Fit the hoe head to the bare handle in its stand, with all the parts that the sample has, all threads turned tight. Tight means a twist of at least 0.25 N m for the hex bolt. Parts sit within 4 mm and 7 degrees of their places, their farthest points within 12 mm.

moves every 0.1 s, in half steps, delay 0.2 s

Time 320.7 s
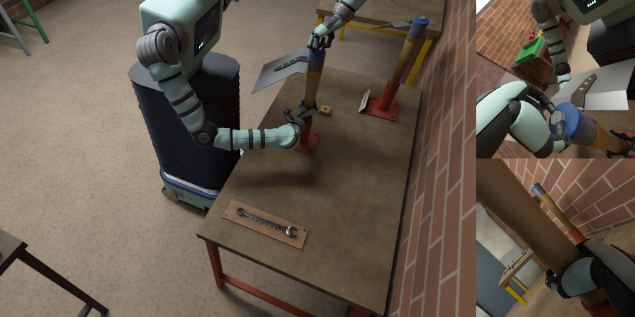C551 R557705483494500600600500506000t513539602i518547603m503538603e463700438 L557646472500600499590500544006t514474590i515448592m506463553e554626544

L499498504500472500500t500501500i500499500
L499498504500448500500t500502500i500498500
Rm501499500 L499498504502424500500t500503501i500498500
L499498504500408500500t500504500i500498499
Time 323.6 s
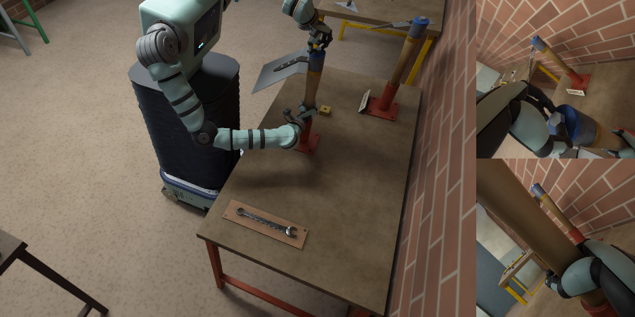C551 R557705482495500600600500505000t513539602i518547603m504538603e463700438 L557647473500600500413500450008t515475590i515446591m506464562e533586535

L499498504500592502500t500497497i501506497m500500499
L500498502500598500500t500492496i502510495m500500497
L500498502500598500500t500490496i502510495
L498496502500600500500t501488496i502511495m500500497
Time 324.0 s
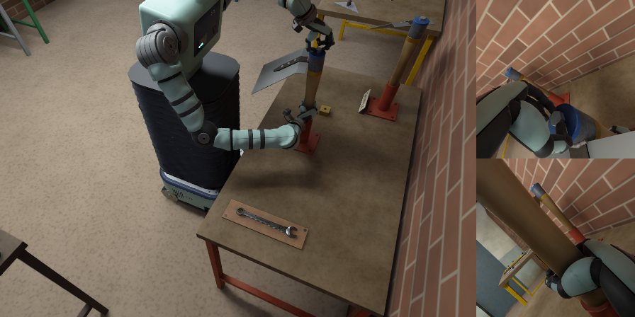C551 R557705482495500600600500505000t513539602i518547603m504538603e463700438 L557647473500600500400500508007t515475590i515447591m506464561e546594550

L498498502498600502500i502511495m500500497
L498498502500600502500t502489495i502512495
L500498502500600500500i502512494m500500497
Rt499509496m500498499 L498498500500598502500
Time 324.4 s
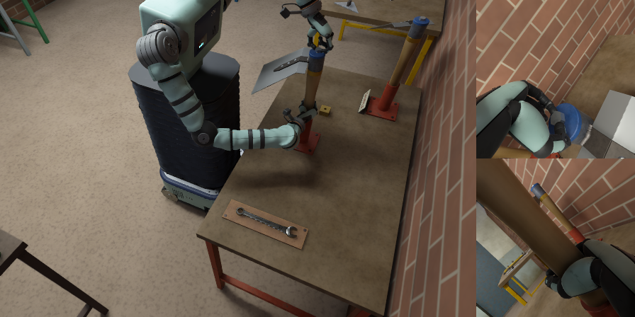C551 R557705482495500600600500505000t513539602i518547603m504538603e462701438 L557647473500600501434500575006t514474590i515447591m506463557e556610565

L498498500500598502500e513574494
L498498500500600502500m500499498
L498498500500600502500
L496498499500600500500
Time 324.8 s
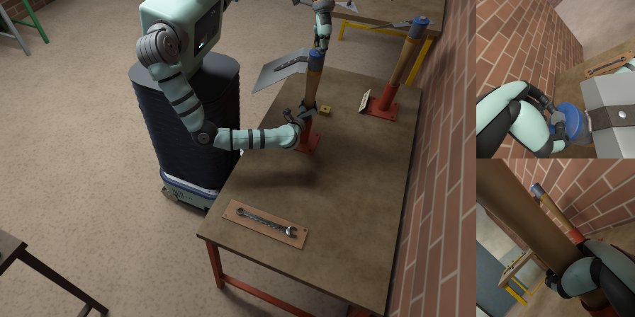C551 R557705482495500600600500505000t513539602i518547603m504538603e463701438 L558646473501600501495499600006t514474590i515448592m506463555e559621566

L496498499500600500500
L496498499500594500500
L496498499500582500500
L496498499500550500500
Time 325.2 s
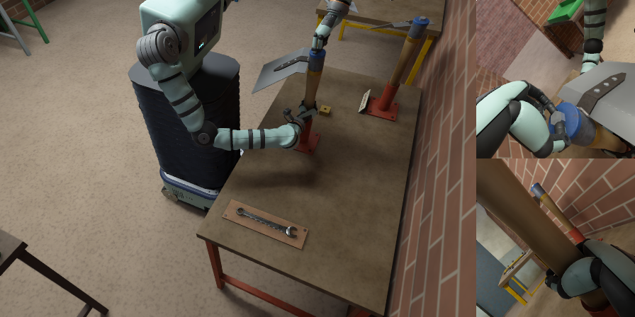C551 R557705483495500600600500505000t513539601i518547603m504538603e463701438 L558647473500600500572500569006t514474590i515447592m506462553e557627550

hold
Lt502491496i502511495m500500499
Lt502495498i502507497
Lt501497499i501505498
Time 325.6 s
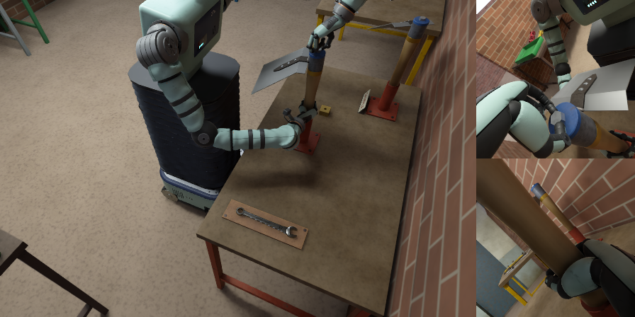C551 R557705482495500600600500505000t513539601i518547603m504538603e463701438 L557647472500600500590501544007t514474590i515448592m506462553e554626544

L498498502500498500500t500499499i500502499
L499498504500492500500t499500500i499500500m500500501
L499498504500472498500t499501500i499498500
L499498504500448500500t500502500i500498500
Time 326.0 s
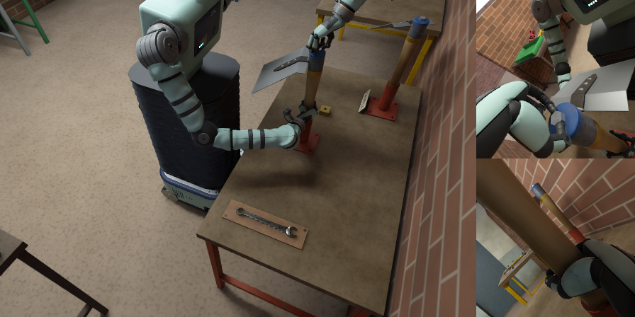C551 R557705482495500600600500505000t513539601i518547603m504538603e463701438 L557647472500600500589500545007t514475590i515447592m506462552e555626544

L499496504500424500500t500503500i500498500
L499496504500408500500t500503500i500497500
L497496504498402500500
L498498502498400500500i500498499
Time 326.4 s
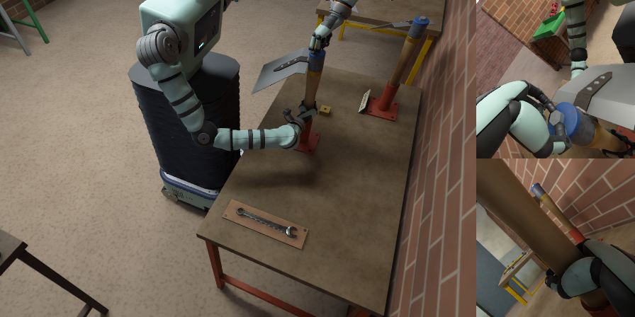C551 R557705482495500600600500505000t513539601i518547603m504538603e463701438 L558647473501600501560499580011t514477590i515444592m506462553e559627558

L498498502498400500500
L496496501498402500500m500501502
L496496501500400502500m500500505
L496496501500400502500m500501506
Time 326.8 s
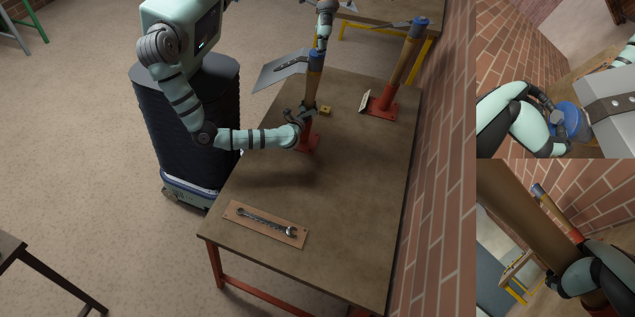C551 R557705482495500600600500505000t513539601i518547603m504538603e463701438 L558647473501600501487499599014t513478590i514442591m506462553e558618567

L496496499498400500500t501501500m499500505
L496496499500400500500m499500504
L496496499500400500500
L496496501500400498500m500500502
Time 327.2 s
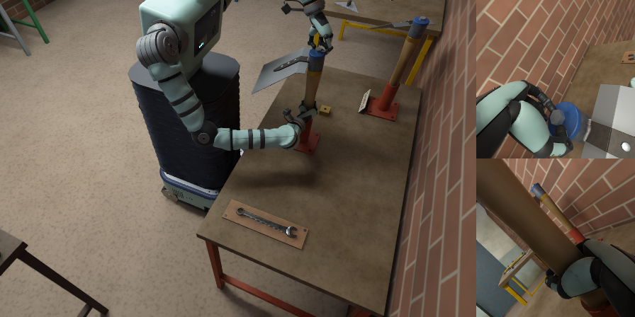C551 R557705482495500600600500505000t513539601i518547603m504538603e463701438 L557647473500600500422500563014t514479590i514442591m505463560e553601560

L496496501500400500500
L496496499502400500500
L496496499502404500500
L494496499500418500500
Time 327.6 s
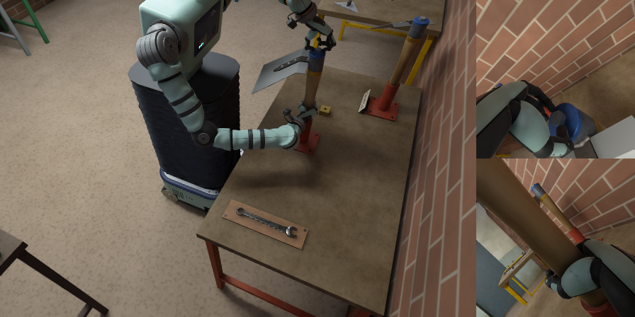C551 R557705482495500600600500505000t513539601i518547603m504538603e463701438 L557647473500600499400500501014t514479590i514442591m505463562e543590547

L496496501500452498500
L498496502500484498500
hold
hold
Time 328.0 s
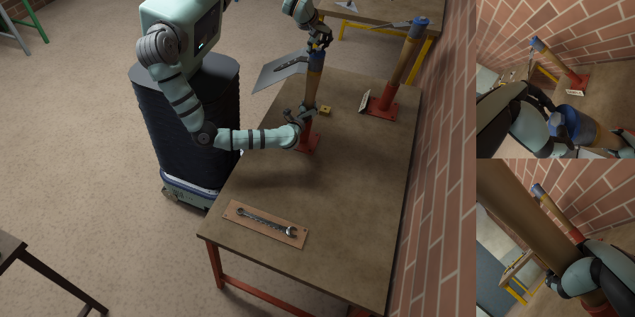C551 R557705482494500600600500506000t513539601i518547603m504538603e463701438 L557647473500600500417501445014t514479590i514442591m505463562e530585532

L496498501500504502500t500495500i500504500
L496498501500510502500
L498498502500528500500i500504500e527512519
L500498502500550500500i500505500
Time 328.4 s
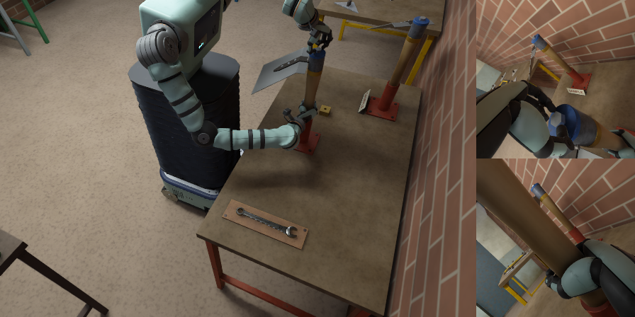C551 R557705482495500600600500505000t513539601i518547603m504538603e463701438 L557647473500600500415500447011t514477590i514443591m505463562e531585533

L499498504500574500500
L499498504500592500500t500502500i500501500
L499498504500598502500t500497498i501505497m500500498
L500498502498598502500t501491496i502510495m500500497
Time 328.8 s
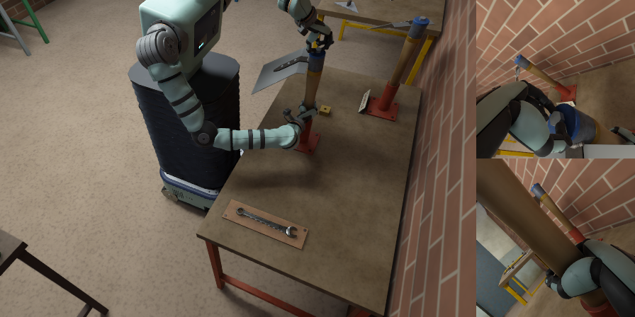C551 R557705482495500600600500505000t513539601i518547603m504538603e463701438 L557647473500600501401500489008t515475590i515446592m505463562e542590546

L500496502498598500500t501490495i502511494
L498496502500600500500t501489495i502512494m500500497
L498496500500600500500
L498496500500600500500m500500497
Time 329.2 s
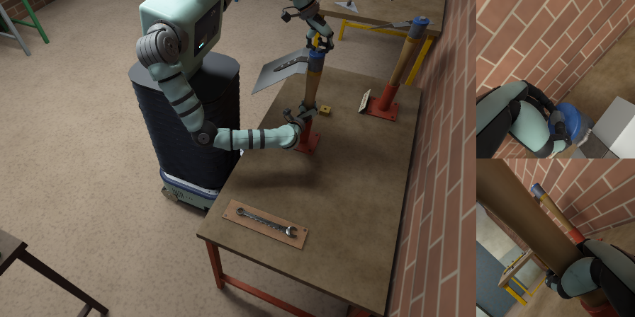C551 R557705482495500600600500505000t513539601i518547603m504538603e462701438 L557647473500600500421500561007t515474590i515447591m505463559e554605562

L498496500500600500500
L498496500498600500500e513572494
L498496500498600500500m500500498
L498496500500600500500
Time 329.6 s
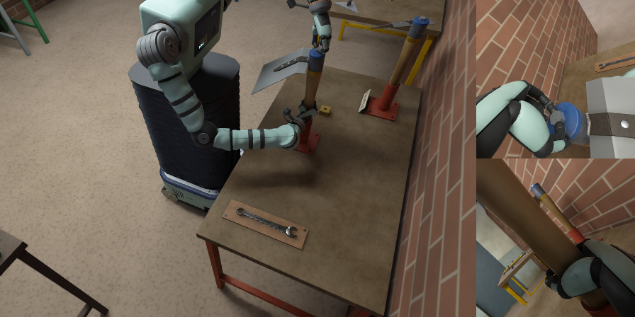C551 R557705482495500600600500505000t513539601i518547603m504538603e462700438 L557647473500600501485499599006t514474590i515447592m505463556e559621566

L496496499500600500500
L496496499500600500500m500499498
L496496499500594498500
L496496499498584498500
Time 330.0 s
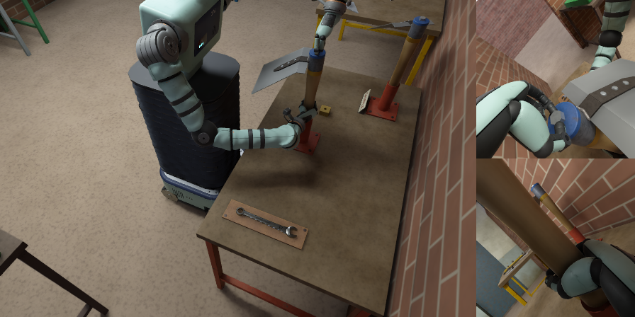C551 R557705482495500600600500505000t513539601i518547603m504538603e462700438 L558647472499600500558500581006t514474590i515447592m505463555e558627554

L496496501498550498500
hold
L497496504502502498500t502493497i502509495m500500499
Lt502496498i501506497
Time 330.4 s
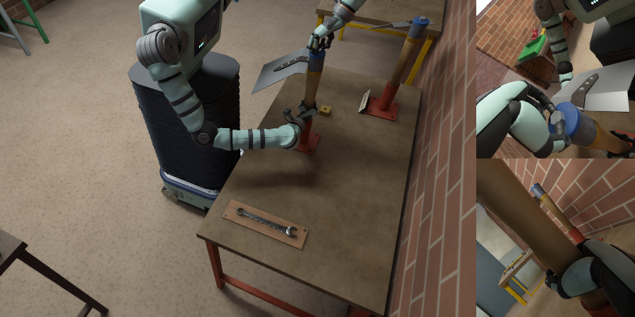C551 R557705482495500600600500505000t513539601i518547603m504538603e463700438 L557647472499600499589501545007t514474590i515447592m505462553e555626544

hold
Lt501497499i501504498
L499496504500498498500t500499500i500501500
L499498504500490500500t499500500i500499500
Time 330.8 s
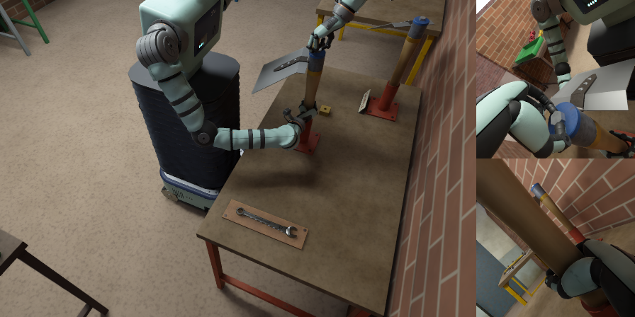C551 R557705482495500600600500505000t513539601i518547603m504538603e463700438 L557647472499600500590501544007t514475590i515448592m505462552e554625544

L499498504500470500500t500501500i500499500
L499498504500450500500t500502500i500498499
L499496504500426500500t500503500i500498500
L499496504500406500500i499497500
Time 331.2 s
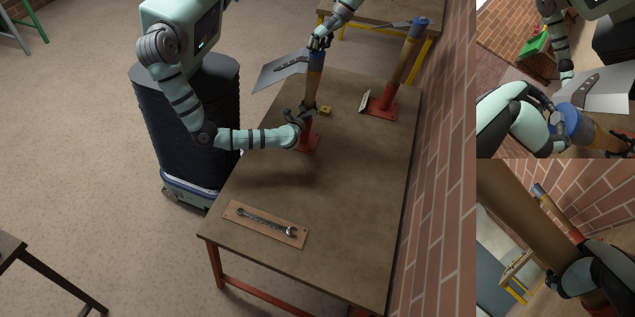C551 R557705482495500600600500505000t513539601i518547603m504538603e463700438 L557647472500600500581500558009t514475590i515446592m505462552e557627550

L497496504500400500500
Rt499508497 L498498502498398500500
L498498502498398500500
L496496501498400500500t500501500m500501503
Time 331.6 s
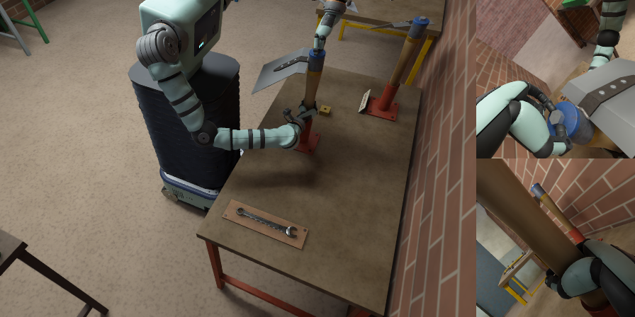C551 R557705482495500600600500505000t513539601i518547603m504538603e463700438 L558647473500600501524499597013t514477590i514442592m505462552e559623565

L496496501500400500500m500501505
L496496501500400500500
L496496499500400500500m500500505
L496496499498398500500m500500505
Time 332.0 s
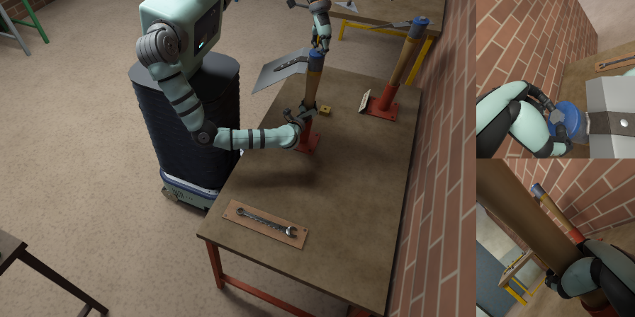C551 R557705482495500600600500505000t513539602i518547603m504538603e463700438 L557647473500600501450499586013t514478590i514442592m505463556e556609565

L496496501500398500500
L496496501500398500500m500500503
L496496499500398500500
L496496499502400500500
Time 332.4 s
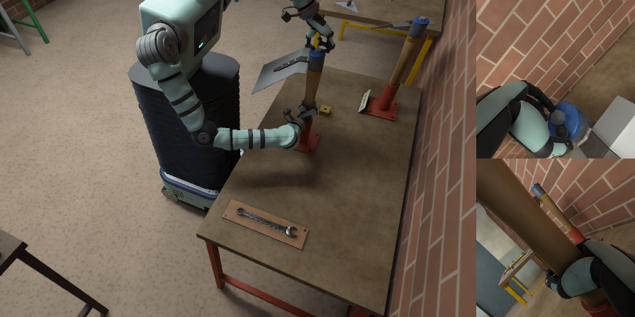C551 R557705482495500600600500505000t513539602i518547603m504538603e463700438 L557647473499600500404499526013t514478590i514442592m505464561e546592551

L496496499502404500500
L496496499500416498500
L496496501500450498500
L496496501500484500500
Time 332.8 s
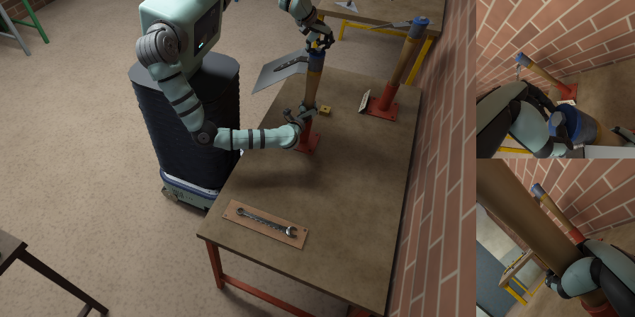C551 R557705482495500600600500505000t513539602i518547603m504538603e463700438 L557647473500600500411500454013t514478590i514442592m505464562e531585533

hold
hold
L498498502500504500500t501495501i501505500
L498498502500510500500
